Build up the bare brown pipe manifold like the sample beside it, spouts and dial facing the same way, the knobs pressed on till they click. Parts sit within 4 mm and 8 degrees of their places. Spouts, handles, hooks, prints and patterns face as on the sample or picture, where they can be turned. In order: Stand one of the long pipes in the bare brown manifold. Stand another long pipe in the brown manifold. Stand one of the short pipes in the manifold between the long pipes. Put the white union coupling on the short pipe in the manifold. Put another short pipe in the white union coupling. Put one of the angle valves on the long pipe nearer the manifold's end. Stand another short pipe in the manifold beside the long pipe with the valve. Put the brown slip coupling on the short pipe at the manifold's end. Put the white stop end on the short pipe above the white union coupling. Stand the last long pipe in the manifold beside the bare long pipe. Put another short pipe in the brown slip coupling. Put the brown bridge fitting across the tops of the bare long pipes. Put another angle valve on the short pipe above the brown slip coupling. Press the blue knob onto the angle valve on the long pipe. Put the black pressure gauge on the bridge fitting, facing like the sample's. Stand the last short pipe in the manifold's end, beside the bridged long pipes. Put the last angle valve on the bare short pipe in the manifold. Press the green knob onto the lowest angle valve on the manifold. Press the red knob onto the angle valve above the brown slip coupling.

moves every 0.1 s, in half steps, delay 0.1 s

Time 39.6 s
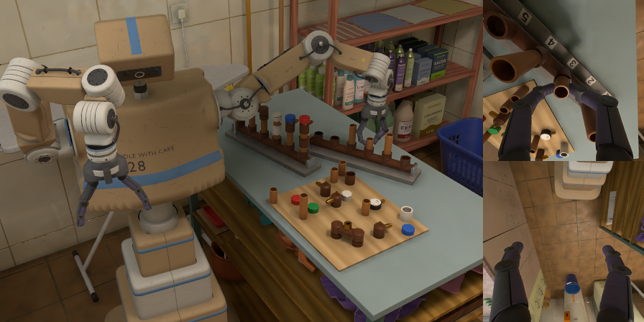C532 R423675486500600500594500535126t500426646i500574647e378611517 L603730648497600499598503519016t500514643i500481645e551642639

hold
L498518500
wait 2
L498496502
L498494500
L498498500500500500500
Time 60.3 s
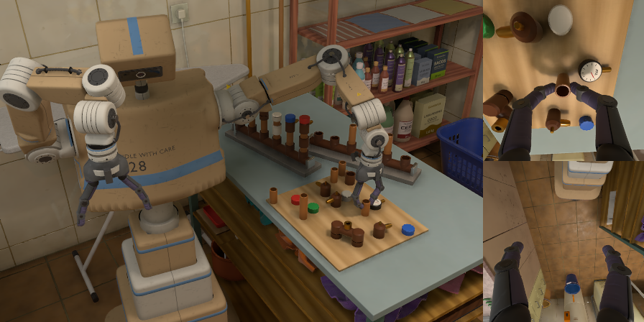C532 R423675486500600500594500535126t500426646i500574647e378611517 L586741575500600500589500546018t500516645i500482646e560646617

hold
hold
L499474506t500469482i500545470
L500452514500502500500t500460473i500554455
L505440537500504500500t500460472i500554454
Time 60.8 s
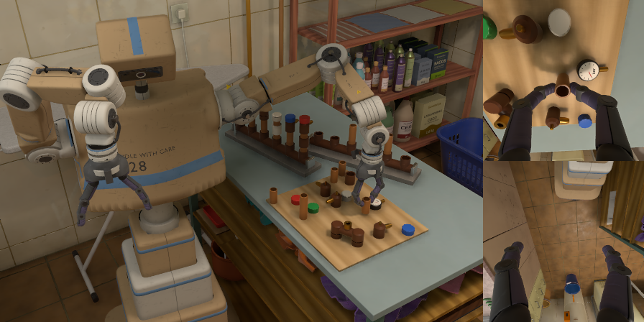C532 R424675486500600500594500535126t500426646i500574647e378611517 L586738576500600500589500546017t500516645i500482646e560645618

L512436562500508502500
L515442581500510502500i500555453
L518452591500510502500
L521458598502510502500
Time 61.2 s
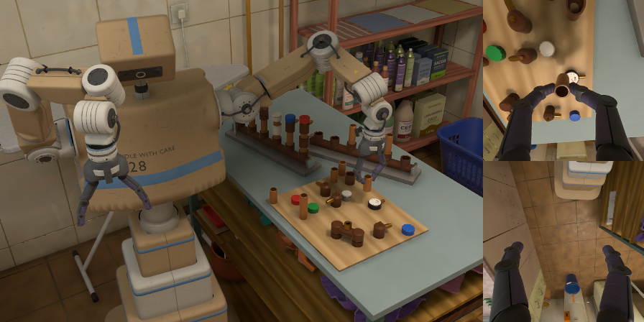C532 R423675486500600500594500535126t500426646i500574647e378611517 L589726590499600499592501540016t500515644i500482646e555639627

L521462596502510500500
L519464594502510500500
L519462596500512502500
L519460596500512502500
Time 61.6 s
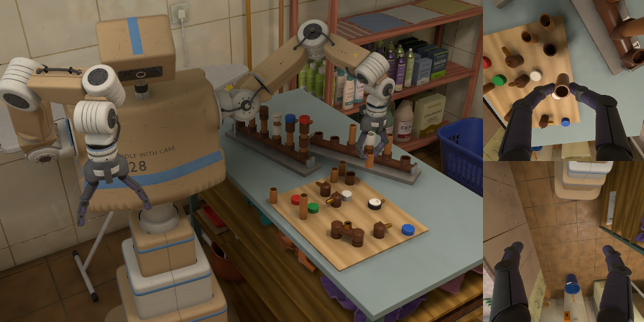C532 R423675486500600500594500535126t500426646i500574647e378611517 L594718611498600499594502533016t500515644i500482646e548633635

L519462594502510500500
L519462596502510500500
L519464594502512502500
L519470594502512502500
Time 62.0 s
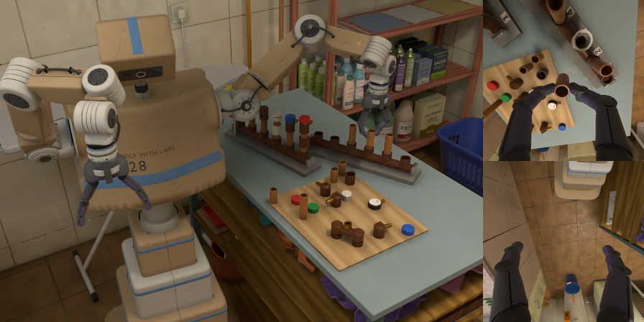C532 R423675486500600500594500535126t500426646i500574647e378611517 L598710632497600499597504525016t500515644i500482646e545629636

L519482585500510500500
L512502560500508500500
L506518533
L500516514
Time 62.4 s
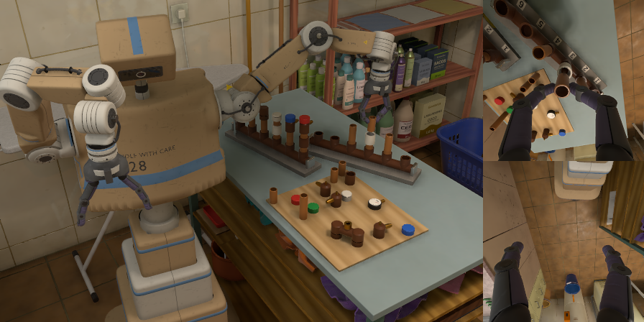C532 R423675486500600500594500535126t500426646i500574647e378611517 L602709647495600499598505518016t500515644i500482646e548631632

hold
hold
hold
L496498501
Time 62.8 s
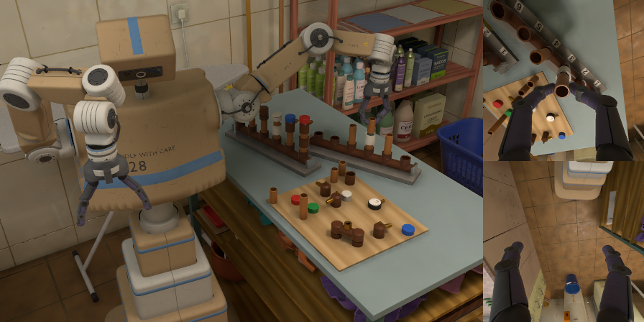C532 R423675486500600500594500535126t500426646i500574647e378611517 L602710648495600499598505518016t500515644i500482646e549632633

L496506501500500498500
L494516499501500496500
L496522499
L498524502
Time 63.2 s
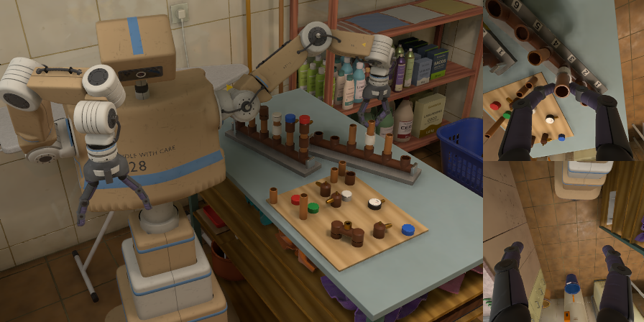C532 R423675486500600500594500535126t500426646i500574647e378611517 L602713648497600500598503518016t500515644i500482646e548633635

L498526502
L498526500
L496530499
L498530502500500502500i500555454
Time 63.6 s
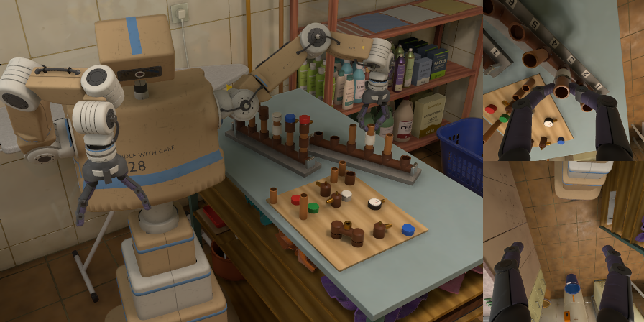C532 R423675486500600500594500535126t500426646i500574647e378611517 L602717648498600500598502519016t500514644i500482645e548635637

L500524502
L500506500
L499510496
L497512494
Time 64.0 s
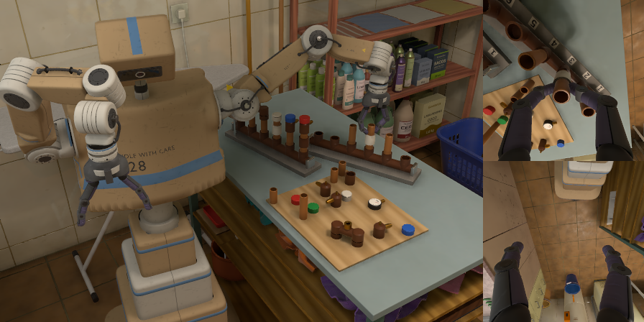C532 R423675486500600500594500535126t500426646i500574647e378611517 L602719648497600500598503519016t500514644i500482645e549636637

hold
L498512498
hold
hold
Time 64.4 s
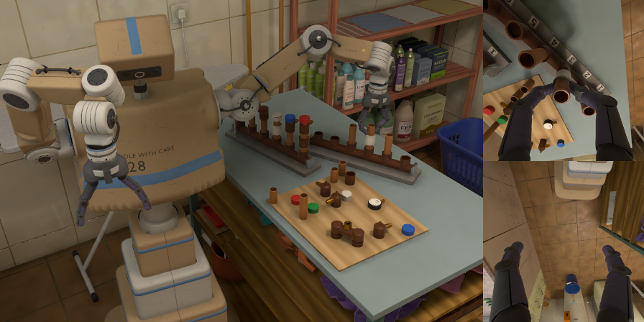C532 R423675486500600500594500535126t500426646i500574647e378611517 L602719648497600500598503519016t500514644i500482645e549636637

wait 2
L500498502500500500500
L498496502
L498496500
hold
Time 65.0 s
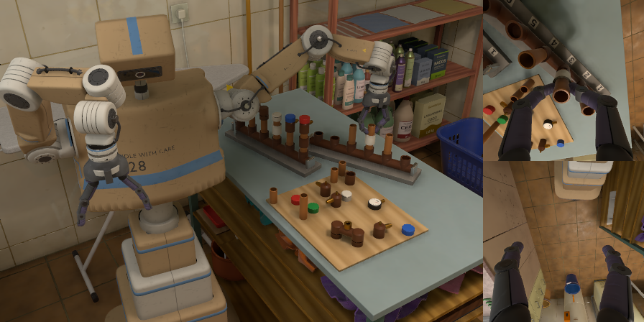C532 R424675486500600500594500535126t500426646i500574647e378611517 L603719648497600500598503519016t500514644i500482645e549636637

L496496499
hold
hold
Lt500469481i500546469
